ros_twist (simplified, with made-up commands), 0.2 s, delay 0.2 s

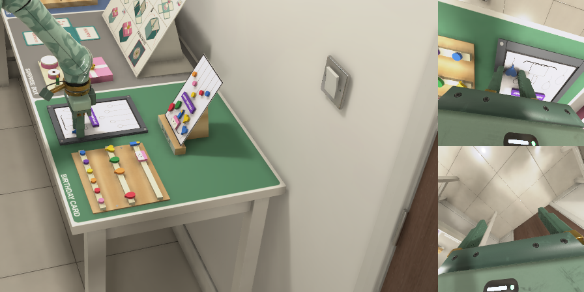R 537 -356 1045, 0 0 -100, 0 100 0, 110. L 209 594 841, 1 0 -100, -50 87 -1, 32. Base. Camera 675 -858 1941, -5 80 -60, 99 14 10

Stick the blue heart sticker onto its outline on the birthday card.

right_twist: {linear: {x: 0.000, y: 0.000, z: 0.000}, angular: {x: 0.00, y: 0.00, z: 0.00}}
right_gripper: {position: 0.110}
left_twist: {linear: {x: 0.045, y: -0.022, z: 0.096}, angular: {x: 0.00, y: 0.03, z: 0.00}}
left_gripper: {position: 0.029}
cmd_vel: {linear: {x: 0.000, y: 0.000}, angular: {z: 0.00}}
